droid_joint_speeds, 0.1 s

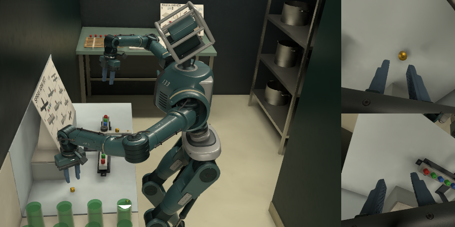R joints 102 75 -85 121 101 -94 4, 382 -301 215, 12 11 -99, -68 73 0, 44. L joints 88 50 -98 87 90 -81 -24, 508 291 61, -1 0 -100, 87 49 -1, 31. Torso joints 373. Base. Camera 311 1460 1043, -13 -86 -50, -99 12 6

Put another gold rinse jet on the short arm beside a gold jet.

[0.00, 0.00, 0.00, 0.00, 0.00, 0.00, 0.00, 0.60, -0.02, -0.03, 0.00, -0.06, 0.00, 0.02, -0.03, 0.72, 0.000, 0.000, 0.000, 0.00]
